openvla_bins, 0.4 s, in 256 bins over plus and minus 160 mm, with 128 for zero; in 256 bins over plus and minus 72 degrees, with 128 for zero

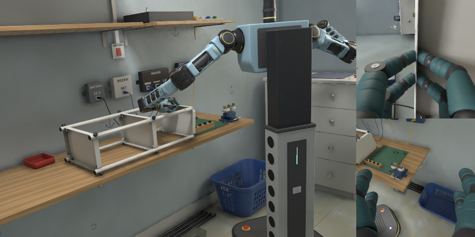R 708 -454 2119, -82 46 34, 31 -15 94, 112, tips 19 -66 131, 19 66 131, -19 66 131, -19 -66 131. L -17 -76 1904, 71 -3 70, -6 99 10, 0, tips 19 7 130, 19 -5 130, -19 -5 130, -19 6 131. Base. Camera 1346, -8 -97 -23

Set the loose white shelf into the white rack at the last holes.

128 128 128 128 128 128 255 128 128 128 128 128 128 128 128 128 128 128 128 123 130 123 131 128 125 1 128 128 128 128 128 128 128 128 128 128 128 128 128 128 128
